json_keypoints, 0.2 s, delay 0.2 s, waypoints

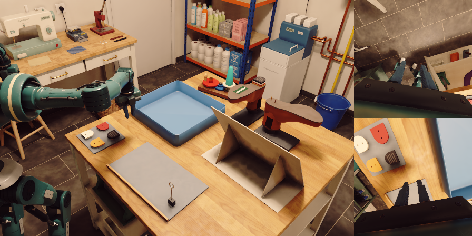R 263 -554 160, 0 0 -100, 62 -79 0, 22. L 472 121 162, -1 0 -100, 24 -97 -1, 38. Base. Camera -859 -846 985, 80 5 -60, 6 -100 0
{"right": {"points": [262.5, -554.2, 280.1, 249.9, -537.8, 160.0, 275.9, -571.1, 160.2]}, "left": {"points": [472.8, 120.4, 281.9, 479.2, 92.9, 161.7, 465.2, 149.1, 162.1]}, "base": [0.0, 0.0, 0.000]}

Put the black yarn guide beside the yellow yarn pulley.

{"right": {"points": [216.1, -580.0, 281.1, 202.0, -564.1, 161.1, 228.9, -596.6, 161.0]}, "left": {"points": [472.1, 120.0, 282.3, 478.9, 92.4, 162.2, 464.1, 148.4, 162.4]}}
